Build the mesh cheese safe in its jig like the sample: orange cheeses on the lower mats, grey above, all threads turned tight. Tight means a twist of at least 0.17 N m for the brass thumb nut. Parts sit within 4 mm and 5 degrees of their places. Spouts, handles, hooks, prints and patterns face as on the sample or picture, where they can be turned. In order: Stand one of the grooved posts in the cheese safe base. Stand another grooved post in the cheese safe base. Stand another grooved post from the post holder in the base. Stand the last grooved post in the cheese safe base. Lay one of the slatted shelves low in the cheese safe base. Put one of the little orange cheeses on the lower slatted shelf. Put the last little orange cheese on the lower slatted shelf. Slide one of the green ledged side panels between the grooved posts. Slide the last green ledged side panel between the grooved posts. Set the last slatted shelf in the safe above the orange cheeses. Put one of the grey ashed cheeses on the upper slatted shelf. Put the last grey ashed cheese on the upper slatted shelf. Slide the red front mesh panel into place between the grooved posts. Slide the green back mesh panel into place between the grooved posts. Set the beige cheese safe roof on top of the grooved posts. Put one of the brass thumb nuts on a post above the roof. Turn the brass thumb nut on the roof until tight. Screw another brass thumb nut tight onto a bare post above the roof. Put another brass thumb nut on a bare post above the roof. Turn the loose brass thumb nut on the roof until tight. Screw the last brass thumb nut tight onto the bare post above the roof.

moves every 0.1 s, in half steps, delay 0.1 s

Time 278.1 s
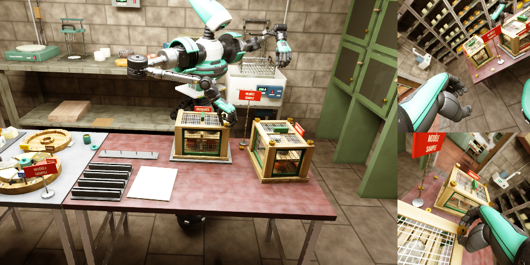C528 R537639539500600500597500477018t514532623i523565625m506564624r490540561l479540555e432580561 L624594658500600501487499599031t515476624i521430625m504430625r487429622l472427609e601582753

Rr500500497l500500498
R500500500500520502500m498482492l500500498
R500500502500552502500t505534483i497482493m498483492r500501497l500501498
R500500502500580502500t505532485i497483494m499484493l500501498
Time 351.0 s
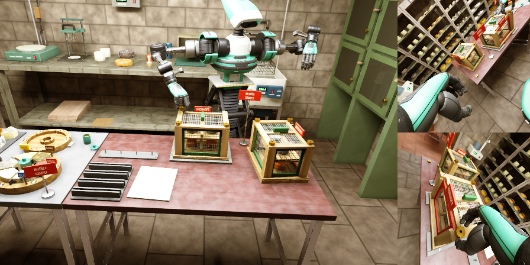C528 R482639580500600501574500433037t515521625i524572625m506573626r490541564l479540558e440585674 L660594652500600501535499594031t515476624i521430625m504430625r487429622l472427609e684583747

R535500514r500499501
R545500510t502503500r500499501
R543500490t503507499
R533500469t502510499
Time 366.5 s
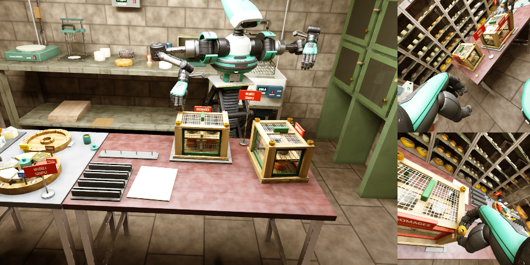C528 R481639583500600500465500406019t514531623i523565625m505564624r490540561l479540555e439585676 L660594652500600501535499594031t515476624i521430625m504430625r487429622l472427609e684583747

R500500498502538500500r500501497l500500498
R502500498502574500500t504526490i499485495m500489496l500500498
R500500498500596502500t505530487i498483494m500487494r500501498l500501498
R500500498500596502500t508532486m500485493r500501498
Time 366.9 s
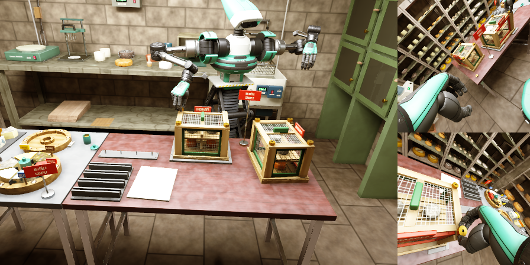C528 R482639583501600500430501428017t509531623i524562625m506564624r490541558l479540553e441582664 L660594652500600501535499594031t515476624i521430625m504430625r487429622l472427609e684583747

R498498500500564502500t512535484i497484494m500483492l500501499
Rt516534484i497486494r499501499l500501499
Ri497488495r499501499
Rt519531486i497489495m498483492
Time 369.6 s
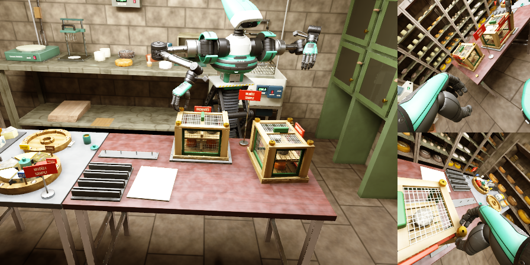C528 R481639582500600501431500427034t515522624i524571625m507571625r490540566l478539559e441583666 L660594652500600501535499594031t515476624i521430625m504430625r487429622l472427609e684583747

R500498502500444498500
R500500500498476500500
hold
hold
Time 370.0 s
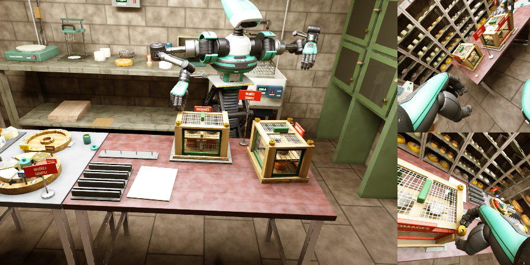C528 R481639583500600500459500409034t515522624i524571625m507571625r490540566l478539559e440585674 L660594652500600501535499594031t515476624i521430625m504430625r487429622l472427609e684583747

hold
Rt500505500i500495500m500495500
Rt500510500i500490500m500490500
Rt501509498i499496499m499496499r500500499
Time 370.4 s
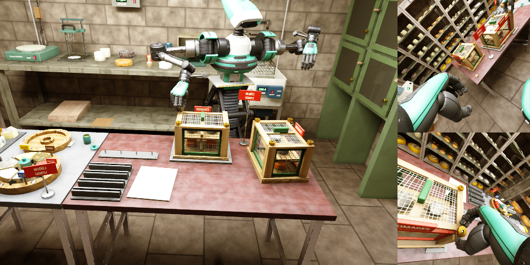C528 R481639583500600500458500409028t515525624i524568625m507568625r490540566l478539559e440585674 L660594652500600501535499594031t515476624i521430625m504430625r487429622l472427609e684583747

Rt500501500i500499500m500499500r500500501
Rt501510497i499495499m500495498r500500499
Rt503525491i499487496m499487495r500500497l500501498
Rt505538483i497480493m499481492l501500497
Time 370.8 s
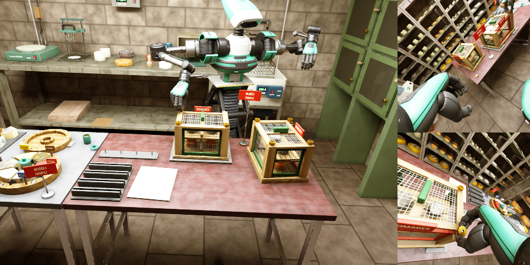C528 R481639583500600500458500409020t515529624i524564625m506564625r490540565l478539559e440585674 L660594652500600501535499594031t515476624i521430625m504430625r487429622l472427609e684583747

Rt504538482m499481492r500500497l501501497
R500498500t504538482i497481493r500500497l501501498
Rl500500498
Rr500500497l500500498
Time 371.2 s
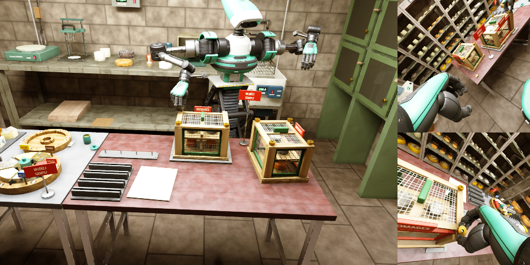C528 R481639583500600500458500409018t516530624i524563625m506563625r490540560l479540555e440585674 L660594652500600501535499594031t515476624i521430625m504430625r487429622l472427609e684583747

Rt503536483i497482493m500483492l500500498
R500498500502520500500t502533485i497483494m500485493r500501497l500501498
R500500500502556500500t502532486i498484494l500501498
R500500500500586500500t502530487m499486493r500501498l500501498
R500500500500600500500t504529488i498486495r500501499
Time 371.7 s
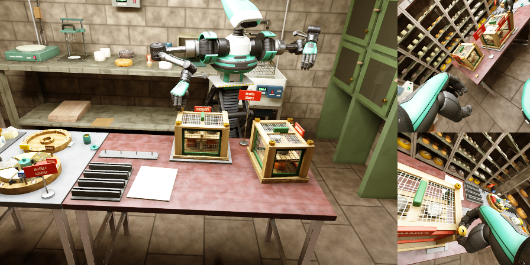C528 R482639583500600500438500422017t512531623i524562625m507564625r490541557l478541552e441582665 L660594652500600501535499594031t515476624i521430625m504430625r487429622l472427609e684583747

R498498500500580500500t508528489i497488496
R496498503500544502500t513527490m498483493r499501499
Rt517526491i497491497r499501499
Rt519526491
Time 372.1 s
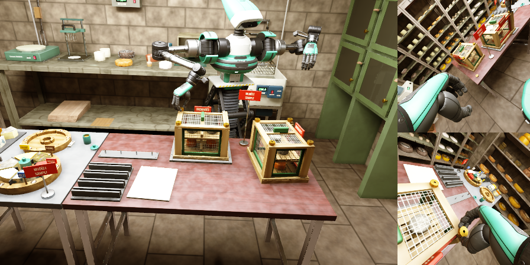C528 R482639582499600499410499456015t504532622i524559624m508565625r490542556l478541551e445579654 L661594652500600501535499594031t515476624i521430625m504430625r487429622l472427609e684583747

Rt519525491i498492497m498484493
Rt515519494i498494497m498488495
R497498505502502498500t504507499i499498499m499496499
Rt499500500i499500500m500501500
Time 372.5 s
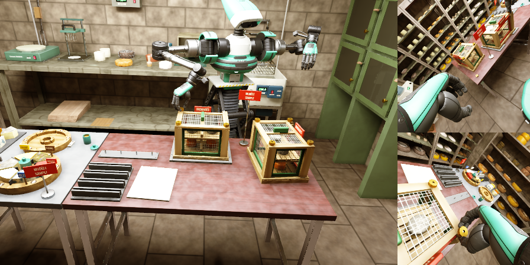C528 R482639582499600500410499456016t506531623i524560624m507566625r490542556l478541551e445579654 L660594652500600501535499594031t515476624i521430625m504430625r487429622l472427609e684583747

Rt499499500i500501500
Rt500498500i500502500m501501500
Rt501498500i500502500m500502500
Rt502494500i499505500m500505500r500499501l500499501
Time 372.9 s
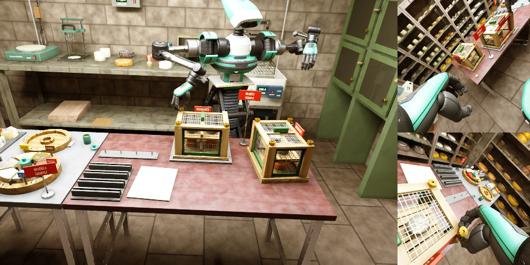C528 R481639583500600500410500457022t504529623i525564625m508568626r490542556l478541551e445579654 L660594652500600501535499594031t515476624i521430625m504430625r487429622l472427609e684583747

Rt506493501i499508500m499505500r501497503l500499504
Rt508495501i499508500m499502499r500499506l500499503
Rt507498501i500504501m499500500r500499505l501499506
Rt505499501l501499504
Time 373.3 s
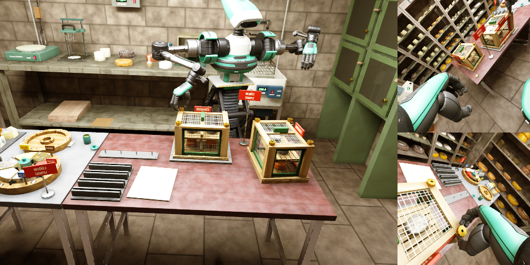C528 R481639583500600500410500457034t511523624i524571625m507572625r490540561l478540555e445579654 L660594652500600501535499594031t515476624i521430625m504430625r487429622l472427609e684583747

Rr500500502l501499504
Rr500500502
Rr500500502
Rr500500502
Rr500500502
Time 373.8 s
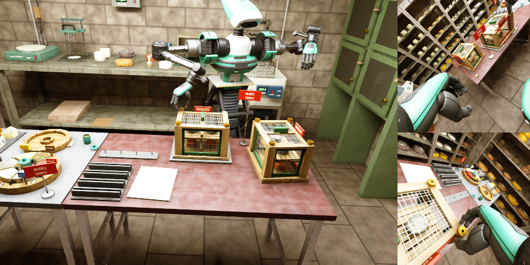C528 R481639583500600500410500457035t514522625i524572626m506571625r490540566l479539559e445579654 L660594652500600501535499594031t515476624i521430625m504430625r487429622l472427609e684583747

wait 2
R500490500t501495500i500505500m500505500
R504478501500498500500
R515462503502494498500
R529452505502490498500
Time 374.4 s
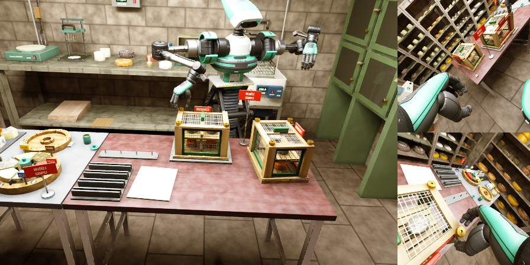C528 R483635583501600500411501455044t515518625i524576626m506576626r490540566l479539559e445579655 L660594652500600501535499594031t515476624i521430625m504430625r487429622l472427609e684583747

R552450508503482495500
R576454512505474493500
R594466515506468491500
R607474514508464490500e523476461
